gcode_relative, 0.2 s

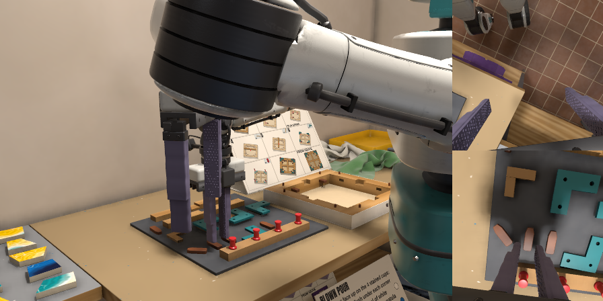R 482 -195 42, 0 0 -100, -58 -82 0, 24. L 405 151 241, 0 0 -100, 0 100 0, 128. Base. Camera 206 727 458, 26 -94 -23, -97 -26 -2

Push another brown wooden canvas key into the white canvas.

T1 G91 G1 X0.1 Y0.3 Z-14.2
